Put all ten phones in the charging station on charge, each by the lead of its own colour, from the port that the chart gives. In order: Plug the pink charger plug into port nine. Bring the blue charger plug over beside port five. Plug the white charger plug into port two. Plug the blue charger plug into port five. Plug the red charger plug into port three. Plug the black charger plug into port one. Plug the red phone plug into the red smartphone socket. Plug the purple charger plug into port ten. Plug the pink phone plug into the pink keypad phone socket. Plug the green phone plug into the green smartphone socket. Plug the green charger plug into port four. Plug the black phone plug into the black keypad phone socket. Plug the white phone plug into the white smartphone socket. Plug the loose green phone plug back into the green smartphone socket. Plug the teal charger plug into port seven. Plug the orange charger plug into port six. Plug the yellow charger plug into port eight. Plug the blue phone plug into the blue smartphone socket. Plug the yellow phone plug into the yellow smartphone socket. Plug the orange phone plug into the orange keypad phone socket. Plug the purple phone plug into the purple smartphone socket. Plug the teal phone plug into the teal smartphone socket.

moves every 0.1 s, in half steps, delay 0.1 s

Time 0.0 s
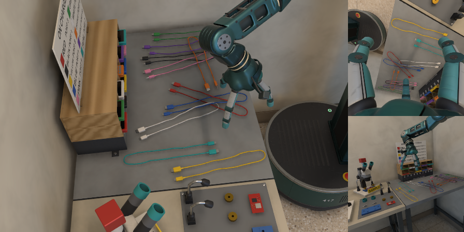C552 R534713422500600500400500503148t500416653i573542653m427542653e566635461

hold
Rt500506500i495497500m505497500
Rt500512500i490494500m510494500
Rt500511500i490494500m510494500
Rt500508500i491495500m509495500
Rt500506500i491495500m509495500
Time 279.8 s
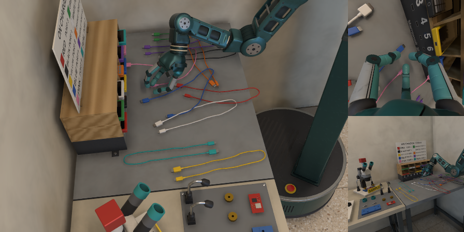C552 R464757479434572480440466572025t500477653i514508653m480512652e552732508

R479530486
R489518495500500500500
R494514498
R496514499
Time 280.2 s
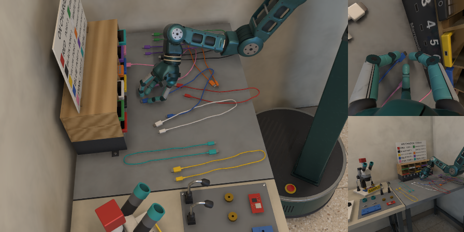C552 R460763476434572480440466572025t500477653i514508653m480512652e551731508

R498512499
R500508500
hold
Rt500499500
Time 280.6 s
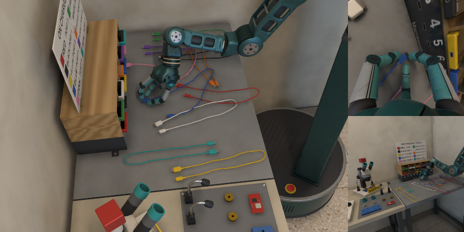C552 R459765476434572480440466572025t500477652i514508653m480512652e551731508

Rt500498500
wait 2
Rt500498501
Rt500497501m502499501
Rt500502501
hold
Rm502499500
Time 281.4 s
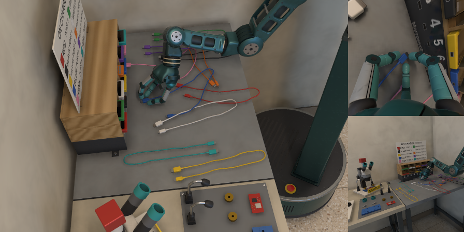C552 R459765476434572480440466572022t500479653i514508653m482511653e551731508

Rm502499501
Rt500501501m503499500
Rm503498500
Rm504498499
Rm504498499
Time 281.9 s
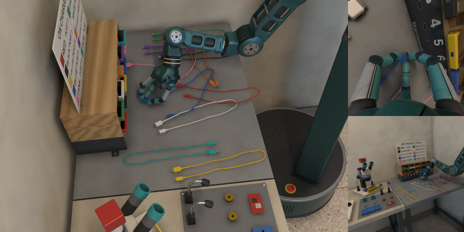C552 R459765476434572480440466572019t500480654i514508653m485509653e551731508

hold
hold
R504500501505502491500
R506500502507504481500
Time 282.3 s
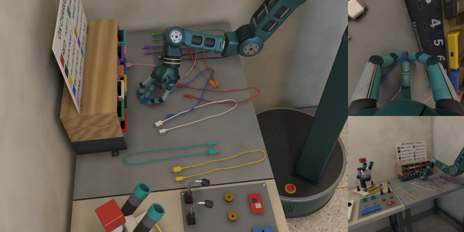C552 R460765476436574481440466572017t500480654i514508653m487507653e550731507

R506500500506504479500
R506500500504504478500t500501500
R504500501506502479500
R504500501506502479500m501499499
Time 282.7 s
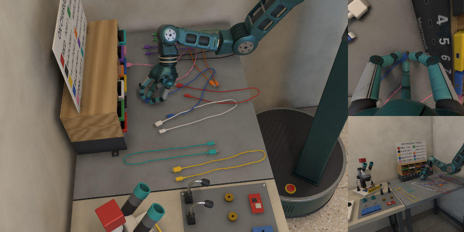C552 R461765477448584486437473573016t500481653i514508653m487507653e544726506

R504502501507502477500
R502502501508502473500m502499499
R502502501506502471500
R502502501506502471500
